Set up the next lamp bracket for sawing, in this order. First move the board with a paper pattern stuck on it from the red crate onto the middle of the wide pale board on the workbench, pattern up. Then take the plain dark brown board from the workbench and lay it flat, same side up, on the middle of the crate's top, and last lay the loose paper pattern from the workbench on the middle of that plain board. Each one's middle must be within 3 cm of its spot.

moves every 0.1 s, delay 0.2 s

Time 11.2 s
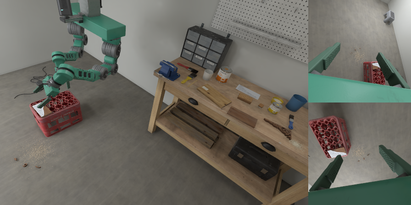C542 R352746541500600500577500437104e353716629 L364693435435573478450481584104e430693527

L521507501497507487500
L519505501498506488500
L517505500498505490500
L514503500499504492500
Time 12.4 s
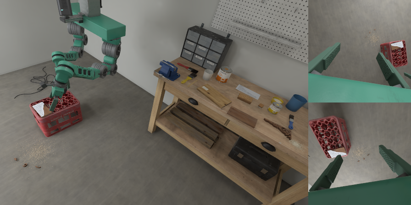C542 R352746541500600500577500437104e353716629 L379698435458589483462500592104e430689525

R480521507500490500500
R468533512500485500500
R462538513500482500500
R457542514500480500500
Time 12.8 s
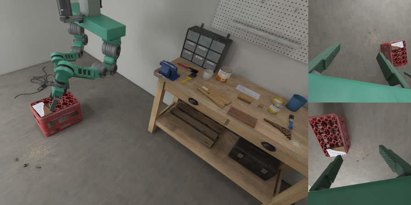C542 R348751542500600500582500443104e352719632 L379698435458589483462500592104e430689525

R457543514500480500500
R458543514500480500500
R458543514500480501500
R458542514500480501500
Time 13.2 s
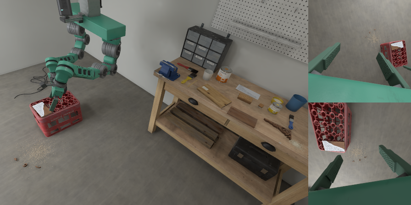C542 R329770548501600500596499471104e351725638 L379698435458589483462500592104e430689525

R458542514500480501500
R458542514499480500500
R457542514499480500500
R457542514500480501500
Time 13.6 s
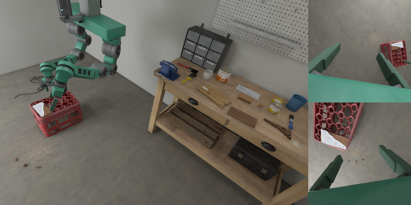C542 R313786553501600500600499498104e350729640 L379698435458589483462500592104e430689525

R457542514500480501500
R458542513500480501500
R457543514500480501500
R457542514500480501500
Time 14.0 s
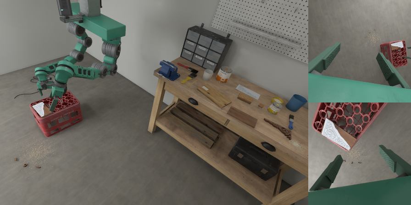C542 R298801558501600500598499522104e347732637 L379698435458589483462500592104e430689525

R457542514500480500500
R458541513500480500500
R458542513500480501500
R458542514499480501500
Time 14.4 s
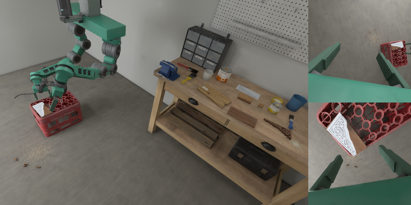C542 R281818563501600501588499548104e340733632 L379698436458589483462500592104e430689525

R459540513499481501500
R465533511500484501500
R474524508500488501500
R486512504500493501500
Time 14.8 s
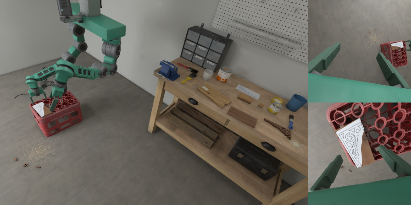C542 R265834569501600500572500569104e328733625 L379698436458589483462500592104e430689525

R496505502
hold
hold
hold
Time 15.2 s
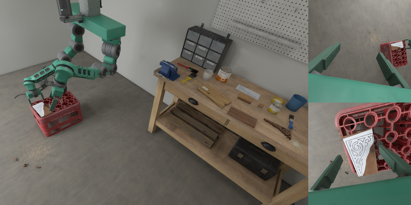C542 R260839570500600500566500575104e325732623 L379698435458589483462500592104e430689525

hold
R509506492e504510499
R519513484e506510495
R527521478
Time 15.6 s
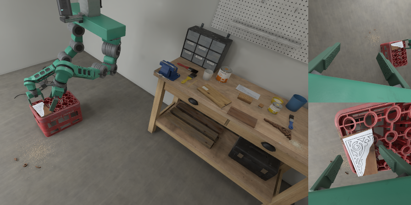C542 R260839570500600500566500575104e325733623 L379698435458589483462500592104e430689525

R525522478
R516523486
R506522494500500500484
R501519499
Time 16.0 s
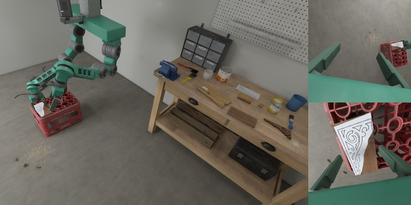C542 R269847562500600500566500575104e326735619 L379698435458589483462500592104e430690524

R500516500
R500509500
hold
hold
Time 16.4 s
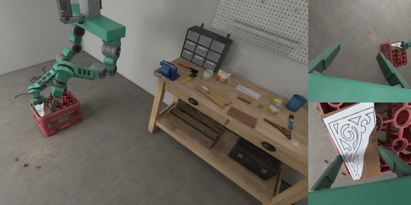C542 R270854561500600500566500575100e323734616 L379698436458589483462500592104e430690524

hold
hold
hold
R500493500
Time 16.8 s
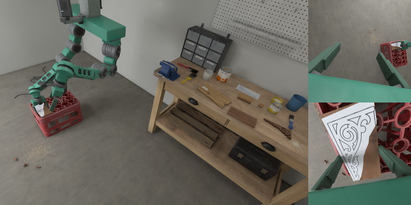C542 R270854561500600500566500575099e323734616 L379698436458589483462500592104e430690524

R500481500
R501463499 L500499500
R502448497500498500500
R514450500500493500500
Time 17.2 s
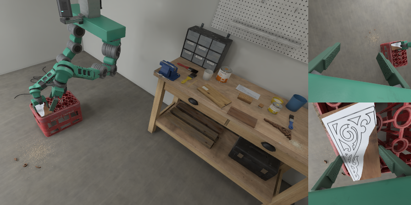C542 R271850562500600500566500575099e327735620 L379698436458589483462500592104e430689524

R524453501500486500500
R533455501500482499500
R536454500501480499500
R537453500501479499500
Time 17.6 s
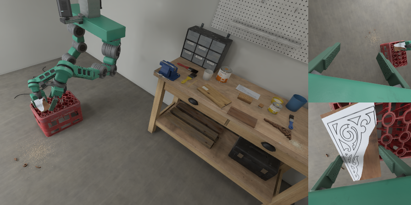C542 R278829562499600500554501584099e338736629 L379698436458589483462500592104e430689524

R538452500500479500500
R538453500500479499500
R539452500500479499500
R538452500501479499500
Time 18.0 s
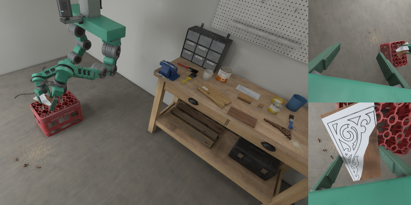C542 R291813562499600499532501595099e347734639 L379698435458589483462500592104e430689524

R538452500501479500500
R538453500501480500500
R539452500500480499500
R539452500500479499500
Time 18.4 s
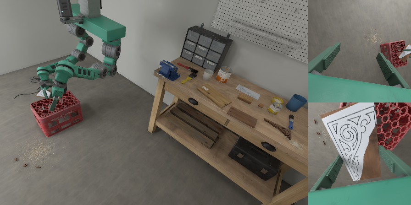C542 R306794562499600500504500600099e353730646 L379698435458589483462500592104e430689524

R538452500500479499500
R538453500501479500500
R538453500501480499500e501488506
R538453500500480499500e499492503
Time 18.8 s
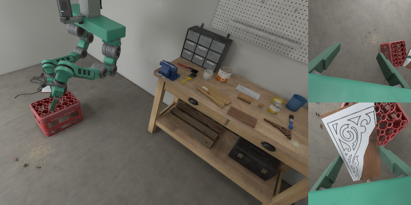C542 R320776562500600500477500597099e354724650 L379698436458589483462500592104e430689524

R536454500500480499500e498495500
R530463500500483500500e498495498
R523472500500488500500e498495497
R513485500
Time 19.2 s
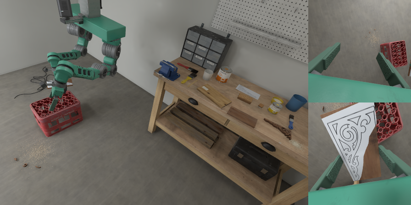C542 R336757563500600500450500586099e354722651 L379698436458589483462500592104e430689524

R505493500500497499500
hold
hold
R500500500
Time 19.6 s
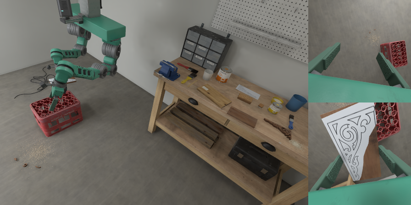C542 R339753563500600500445500583099e354721651 L379698436458589483462500592104e430689525

R500499500 L500499500
R500496500 L500496500
R500490500e500490499 L500491500e500492500
R500485500e500484499 L500485500e500486500
R500480499e500478500 L500480500e500480500
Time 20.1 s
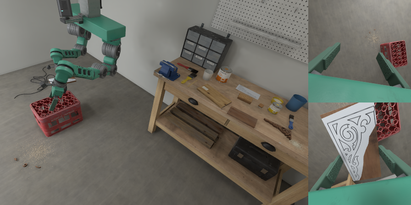C542 R339752563500600500444501583099e354719651 L379697436458589483462500592104e430688524

R500478500e500477499 L500477500e500477500
R500472500e500473499 L500473500e500473499
R500470500e500472499 L500470500e500472499
R500471500e500472499 L500472500e500473499
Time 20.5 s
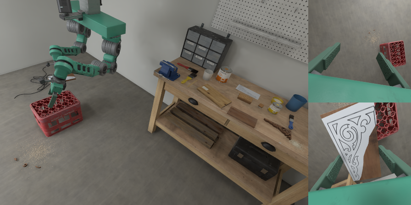C542 R339742563500600500444500583099e354710651 L379687436458589483462500592104e430679524

R500473500e500473499 L500473500e500473499
R500475500e500475499 L500475500e500475500
R500475500e500476499 L500476500e500476500
R500475500e500476499 L500476500e500476500
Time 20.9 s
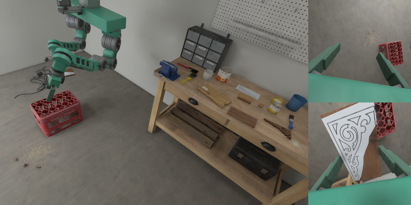C542 R339731563500600500444500583099e354700651 L379677436458589483462500592104e430669524

R500475500e500475499 L500475500e500475500
R500477500e500476500 L500476500e500476500
R500477500e500476499 L500477500e500477500
R500477500e500477499 L500479500e500478500
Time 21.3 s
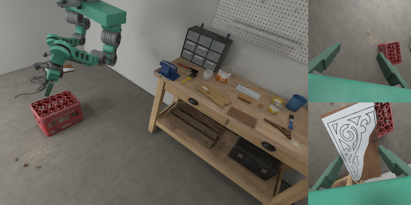C542 R339723563500600500444500583099e354690651 L379668436458589483462500592104e430659524

R500476500e500476499 L500477500e500477500
R500476500e500476499 L500477500e500477500
R500477500e500477499 L500477500e500477500
R500477500e500477499 L500478500e500478500
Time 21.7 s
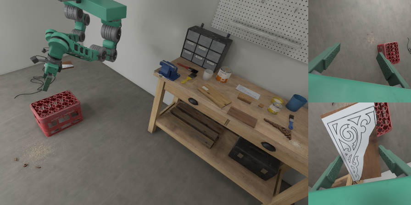C542 R339713563500600500444500583099e354681651 L379658436458589483462500592104e430650524

R500478500e500477499 L500478500e500478499
R500477500e500477499 L500478500e500478499
R500479500e500478499 L500478499e500478500
R500478500e500478499 L500479500e500478500
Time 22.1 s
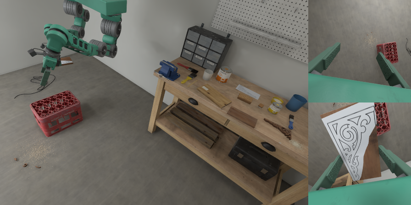C542 R339704563500600500444500583099e354672651 L379649436458589483462500592104e430641524

R500478500e500478499 L500478500e500478500
R500478500e500478499 L499479500e500479500
R500478500e500478499 L499478500e500478500
R500480500e500479499 L500480500e500480500
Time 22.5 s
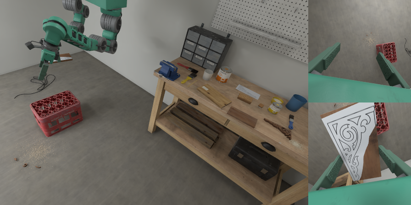C542 R339697563500600500444500583099e354664651 L379642436458589483462500592104e430633524

R500483500e500482500 L500484500e500483501
R500488500e500485501 L500489500e501486501
R500493500e500491500 L500494500e501491501
Le500497500
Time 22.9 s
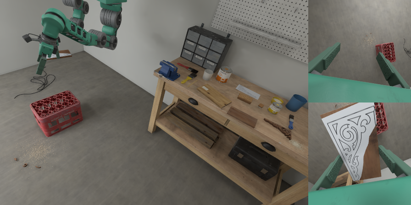C542 R339689563500600500444500583099e354657651 L379634436458589483462500592104e430626524

Re500500499 Le501500500
L500499500
Re500498499 Le500499500
hold
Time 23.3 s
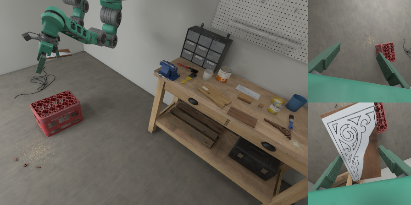C542 R339688563500600500444500583099e354656651 L379634436458589483462500592104e430625525

B500501501
B502505507
B505512518
B508520530
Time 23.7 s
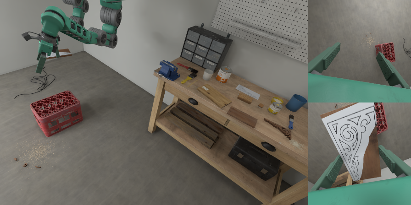C542 R340688562500600500444500583099e354656650 L381634435458589483461500592104e431625524

B510528543
B512535553
B514541562
B515547570
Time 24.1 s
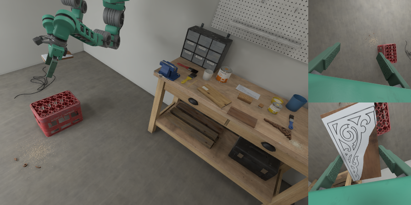C542 R349688548500600500436500577099e355656635 L402634426460589478453500588104e446625519

B516551575
B517553578
B517554580
B517554580
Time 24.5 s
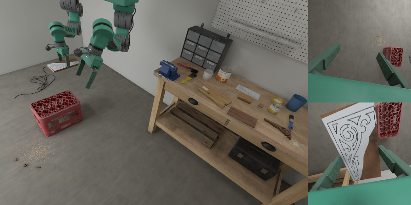C542 R379688519500600500420500560099e363656607 L458634412466589470433500575104e477625513

B516551577
B515548572
B514544567
B513539558
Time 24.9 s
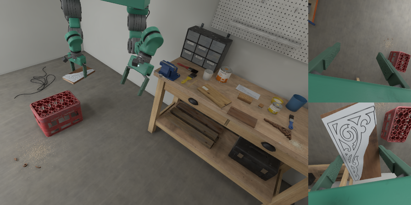C542 R409688500500600500410500543099e378656581 L508633411473589463420500560104e510625515

B512532548
B509525537
B506517526
B503509514
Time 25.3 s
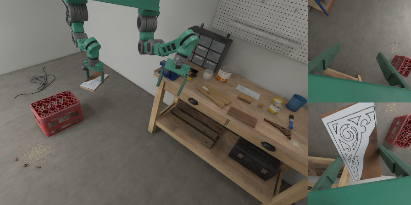C542 R436688490500600500404500528099e390656566 L548633418479589460411500546104e530625519

B502502505
B505499505
B510499512
B515499519
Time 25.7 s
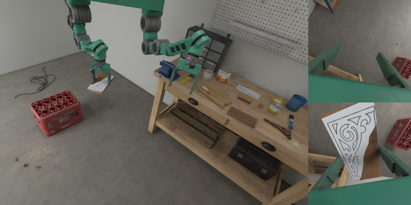C542 R441688488500600500403500524099e393656562 L556634421480589459410500543104e534625520

B520500526
B525500532
B530500538
B535500544
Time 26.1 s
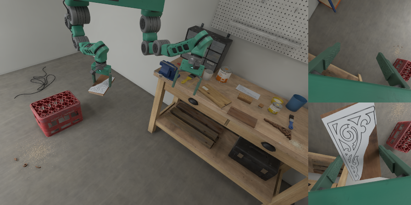C542 R446688481500600500402500518099e393656550 L565634420483589458407500537104e537625518

B539500549
B542500554
B546500560
B550500565
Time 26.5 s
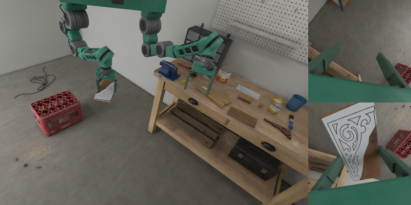C542 R458688465500600500400500505099e396656526 L584634421489589456403500524104e543625514

B553501568
B556501572
B559501576
B562501579
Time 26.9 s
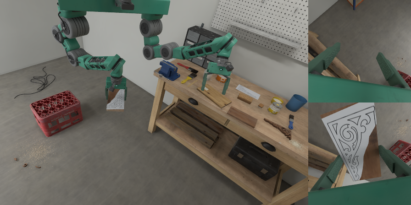C542 R481688444500600500401500483099e407656493 L614634429499589455400500503104e553625511

B564502582
B566502585
B567502587
B568502588
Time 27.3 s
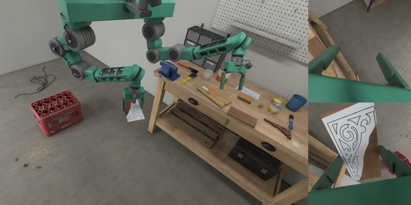C542 R512688427500600500408500460099e428656458 L644634444510589455402500479104e565625510

B568502587
B569502589
B569502589
B569502587
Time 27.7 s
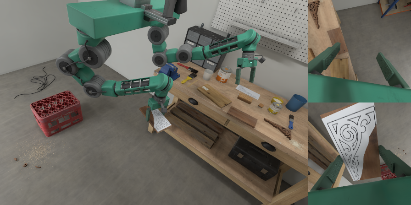C542 R543688419500600500419500441099e459656426 L668634464519589459409500458104e579625511

B568502586
B566502584
B564502584
B562502581
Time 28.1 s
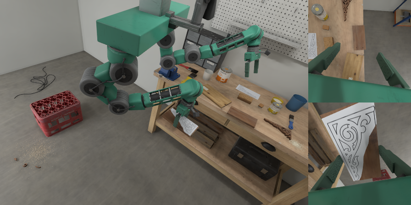C542 R585688418500600500440500420099e497656403 L692634497530589466425500434104e591625516

B560502578
B558501573
B555501570
B552500566
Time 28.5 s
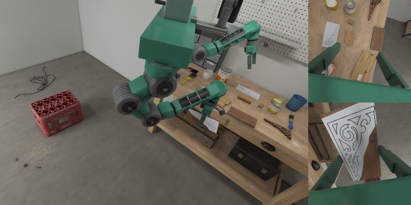C542 R617688426500600500459500409099e534656392 L703634528537589474442500418104e601625523

B548500562
B544500557
B540500552
B536500546
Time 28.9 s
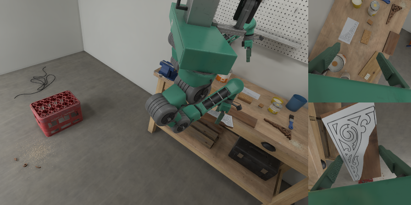C542 R641688438500600500477500403099e566656389 L707634554541589481458500409104e607625530

B531500540
B526499534
B521499528
B517499521
